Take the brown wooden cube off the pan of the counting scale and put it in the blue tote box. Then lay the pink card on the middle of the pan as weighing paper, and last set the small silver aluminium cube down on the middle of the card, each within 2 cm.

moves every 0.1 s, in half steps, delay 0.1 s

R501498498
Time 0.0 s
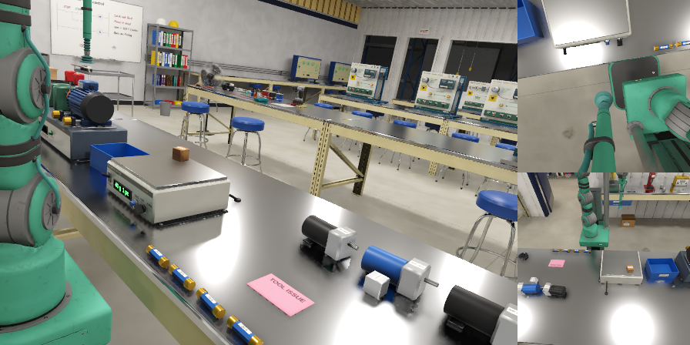C516 R399515483500600500568500426040e406470392

R505502503
R511506512
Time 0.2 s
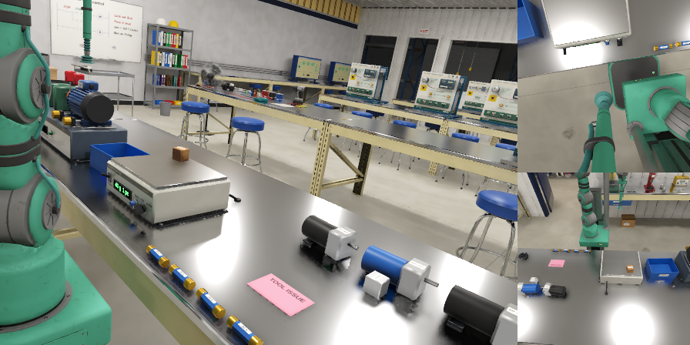C516 R399515483500600500568500426040e406470392

R521514529
R532524546
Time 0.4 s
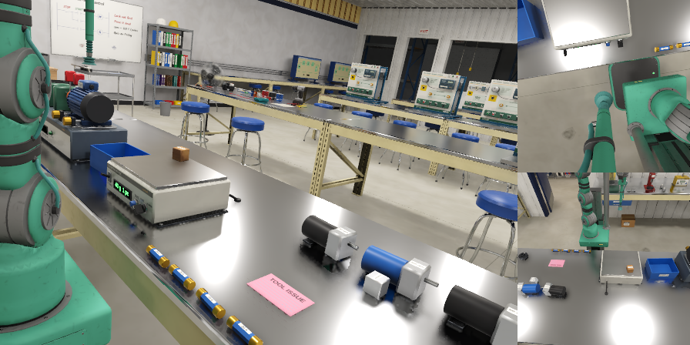C516 R400516485500600500568500426040e406470393

R541534560
R549538570
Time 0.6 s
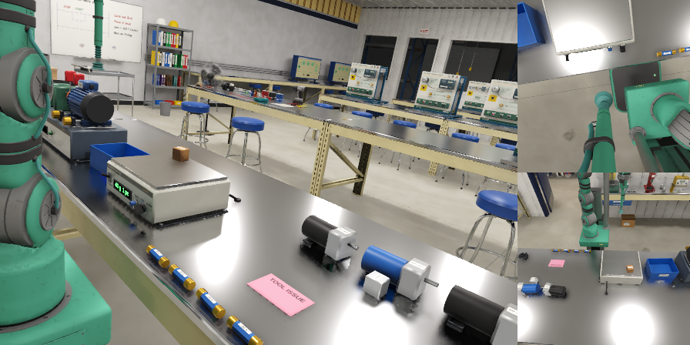C516 R404520490500600500568500426040e406470397

R552540577
R553542578
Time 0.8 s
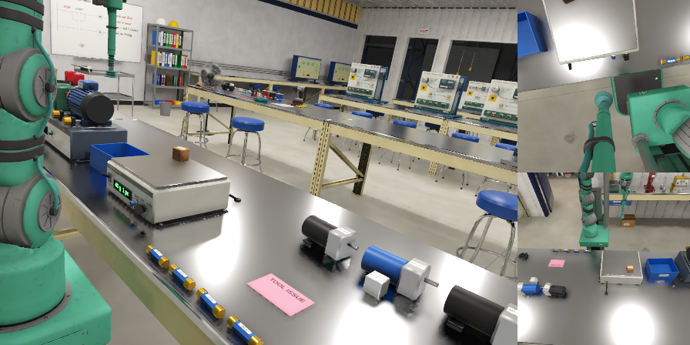C516 R409524498499600499568500426040e406470404

R553542578
R555540576
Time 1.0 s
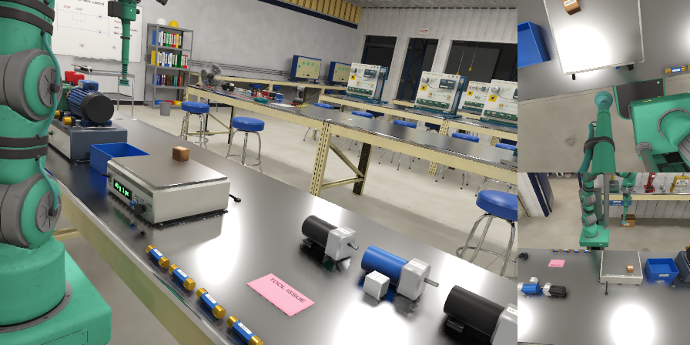C516 R415529507499600499568500426040e407471412

R552540577
R552542577
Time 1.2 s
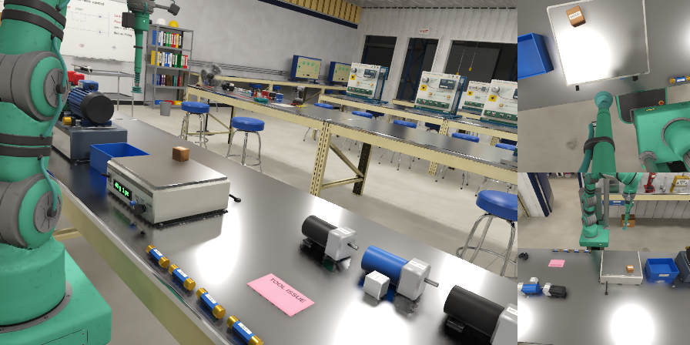C516 R420533516499600499568500426040e409473420

R552542577
R553542575
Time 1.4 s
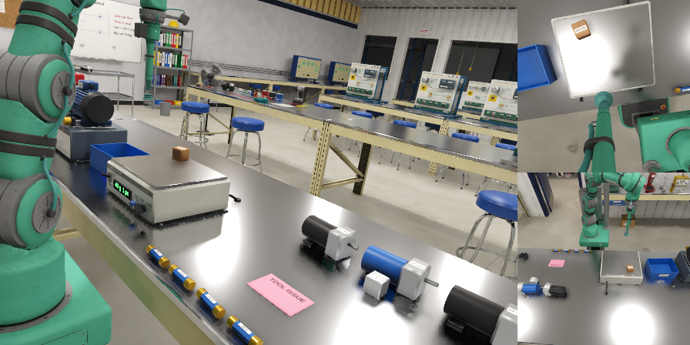C516 R426538524499600499568500426040e411476429

R551544574
R550548573
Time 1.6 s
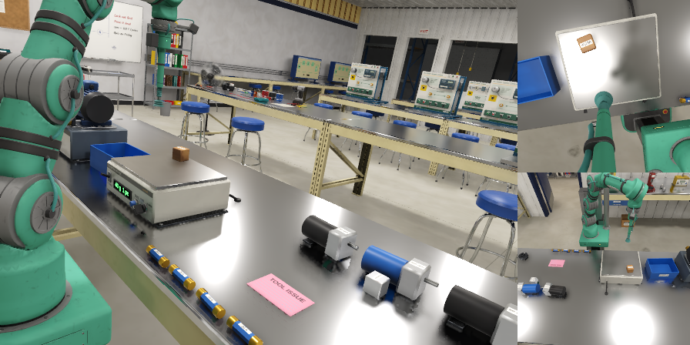C516 R432543533499600499568500426040e414480438

R548552572
R547556569
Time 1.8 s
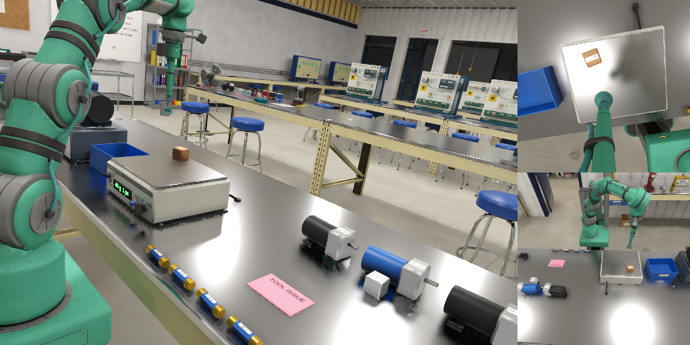C516 R437549541499600499568500426040e416485446

R541558557
R531558543
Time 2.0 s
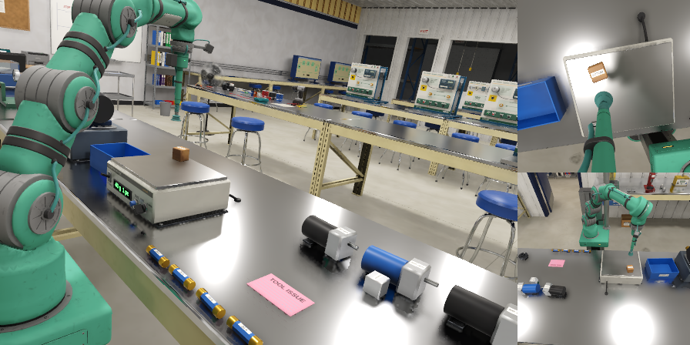C516 R442556548499600499568500426040e420491455

R519546525
R509534508
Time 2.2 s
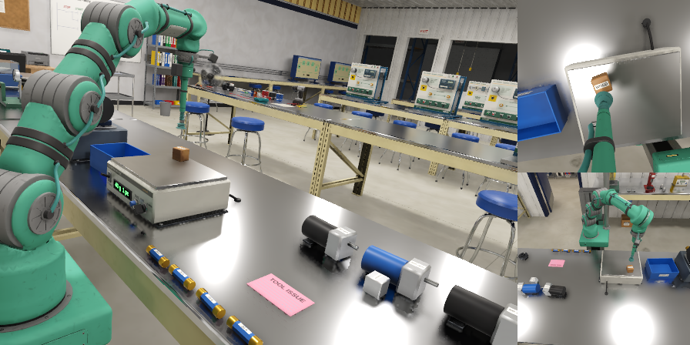C516 R445562553499600499568500426040e422495460

R503516499
R501504498
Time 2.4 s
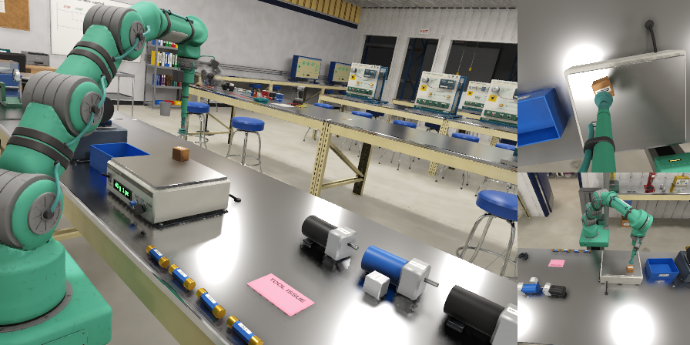C516 R445566554500600499568500426040e422497461

hold
hold
hold
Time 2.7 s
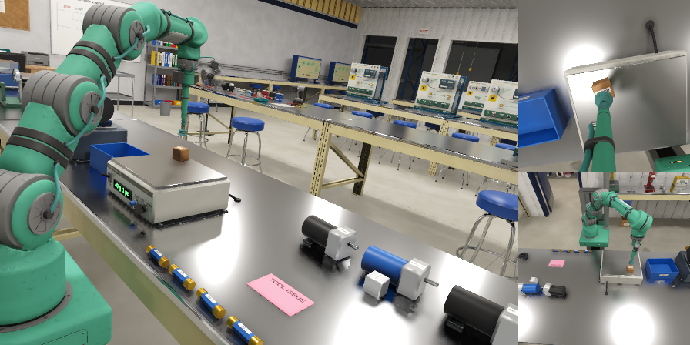C516 R445566554500600500568500426040e422496461

hold
R501496496
R499494494
hold
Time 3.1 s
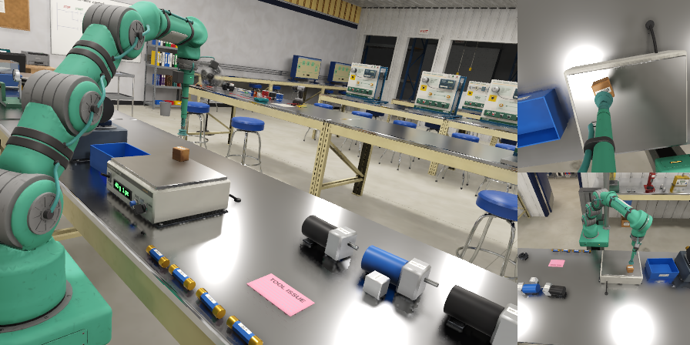C516 R445566554500600500568500426040e422496460

R501498496
R502498497
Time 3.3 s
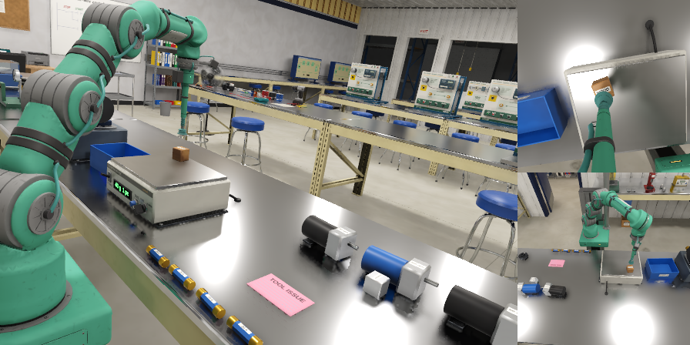C516 R445565553500600500568500426040e422496460

hold
R499500497
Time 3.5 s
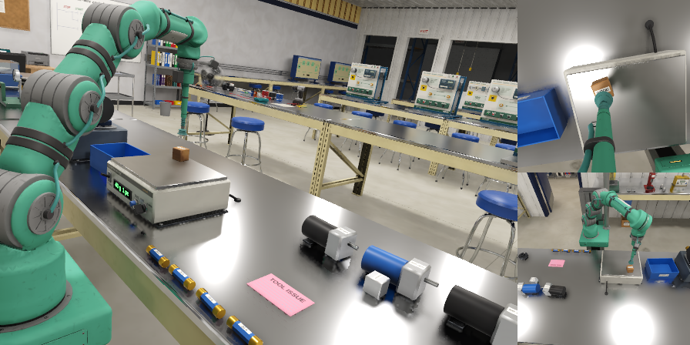C516 R445565553500600500568500426040e422496460

R499508497
R501520498
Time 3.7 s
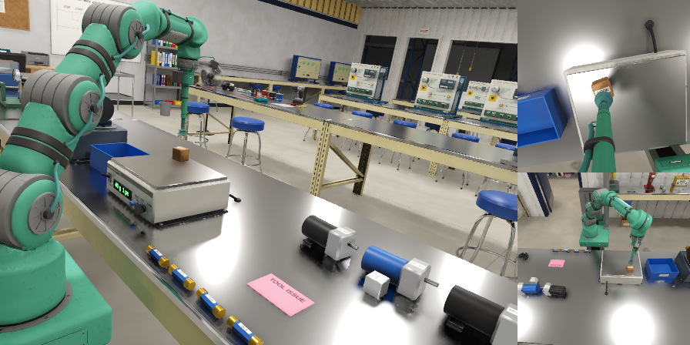C516 R445566553500600500568500426040e422496460

R500536500
R500546500500500500460
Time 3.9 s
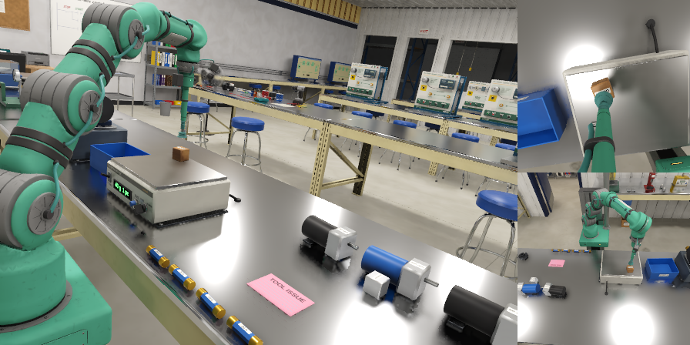C516 R445569553500600500568500426040e422496460

R500540500
R501528498
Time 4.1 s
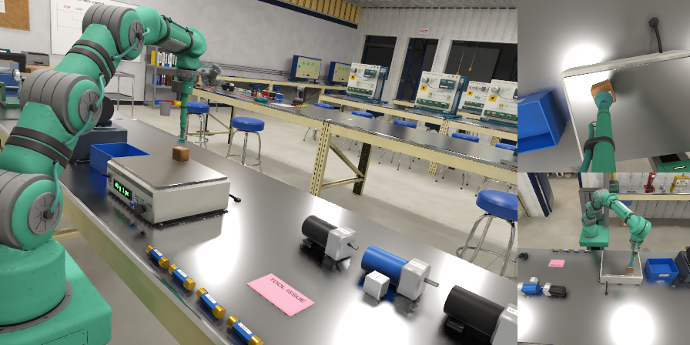C516 R445575554500600499568500426040e422497460

R499518497
R499514497
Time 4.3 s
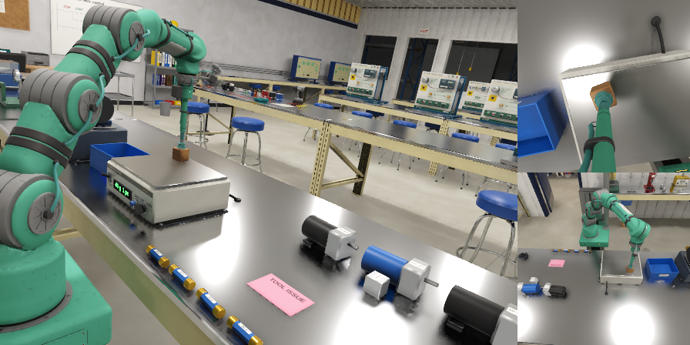C516 R445577554500600500568500426000e422497461

hold
R501508498
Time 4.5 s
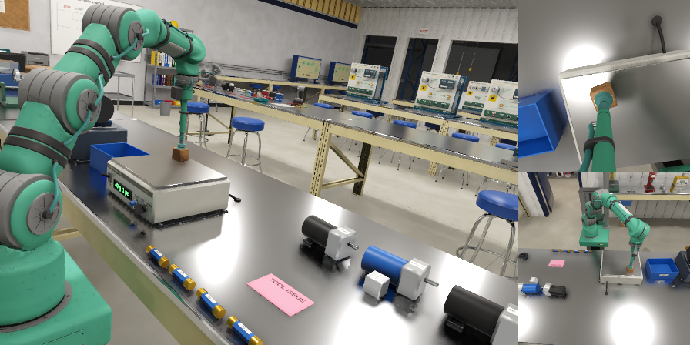C516 R445578554500600500568500426000e422497461

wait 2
R501498498
R497486501
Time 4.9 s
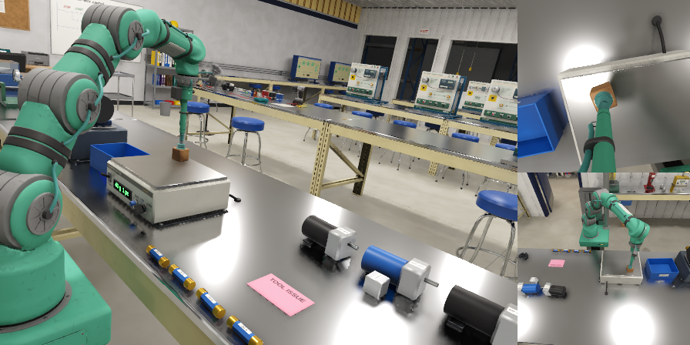C516 R445578554500600500568500426000e422497460

R482470509
R462460520
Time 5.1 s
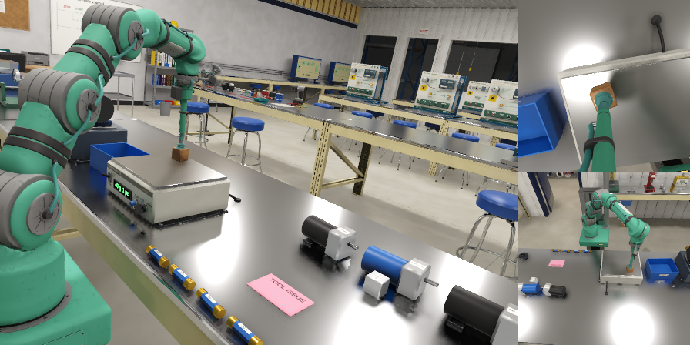C516 R445577554500600500568500426000e422497460

R436468534
R415482543
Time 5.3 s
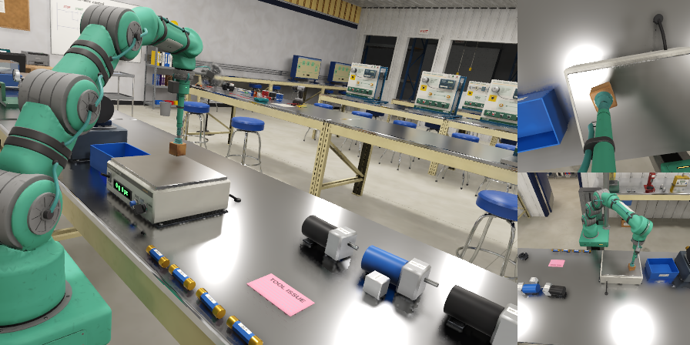C516 R441572555500600500568500426000e420497462

R403496550
R402502551
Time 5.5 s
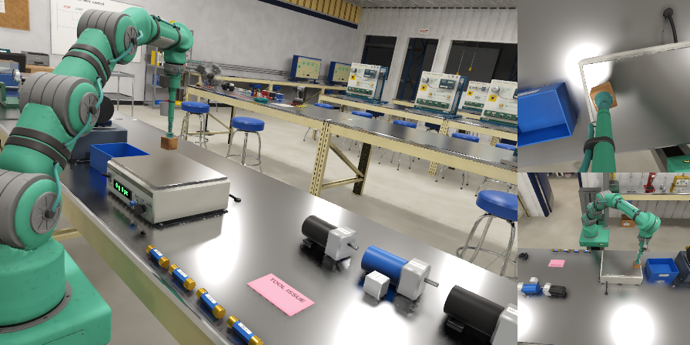C516 R432570560500600500568500426000e417500466

R403510550
R404512548
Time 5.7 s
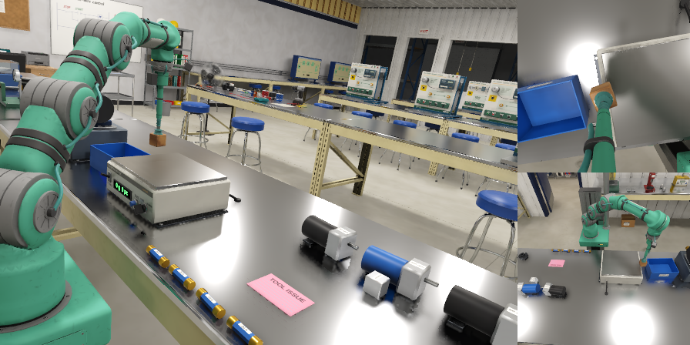C516 R421571565500600499568499426000e412505471

R404516548504500501500
R404516548509500501500
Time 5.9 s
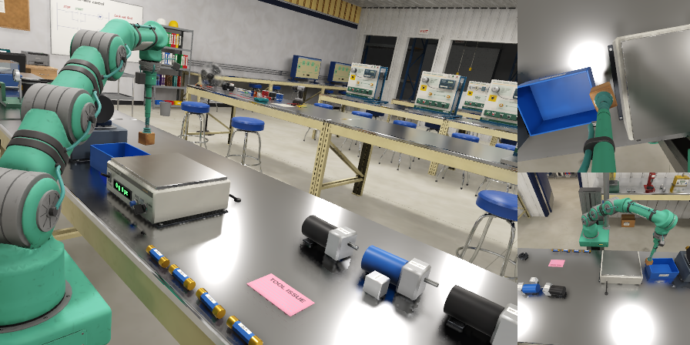C516 R410572571500600499568499426000e408512476

R415518543511500502500
R428522538511500502500
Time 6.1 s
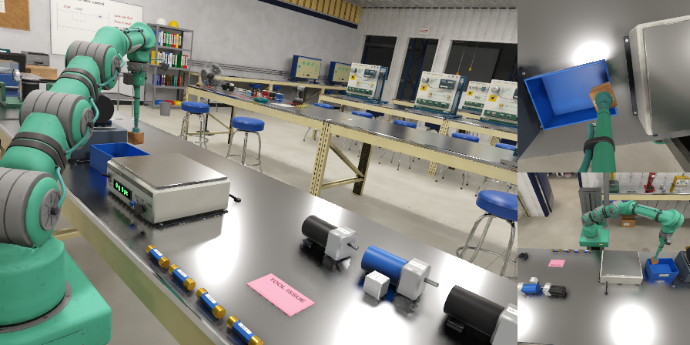C516 R399574576501600502568501426000e403517480

R456524526508500503500
R478522514
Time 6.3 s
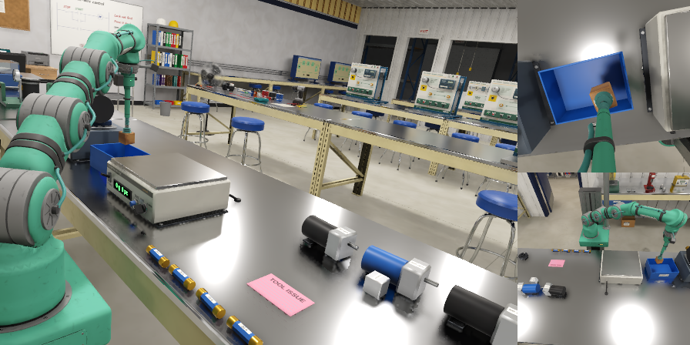C516 R391577580500600506568504427000e399521482

R495510507
hold
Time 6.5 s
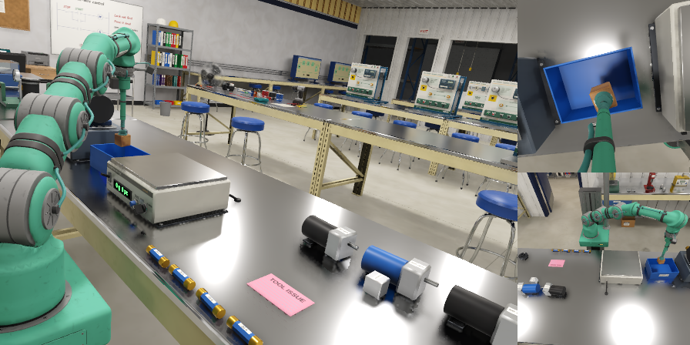C516 R388579581499600507568506427000e398521482

R503500499
hold
